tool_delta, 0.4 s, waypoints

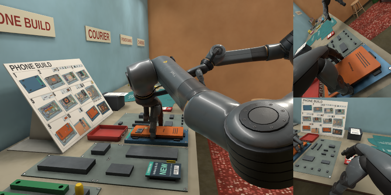R 198 173 941, -18 85 -50, -94 0 33, 96, tips 17 -13 122, 29 106 123, 6 107 125, -18 107 121. L 21 252 661, 1 100 1, -20 1 -98, 82, tips 17 2 124, 28 -97 125, 6 -96 125, -13 -40 67. Base. Camera 1083, -1 21 98, 100 3 0

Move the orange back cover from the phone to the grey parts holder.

Rt500500500i500500500m500500500r500500500 L500500500500500500495t499498500i500505500m500503500r500500500 B500500500
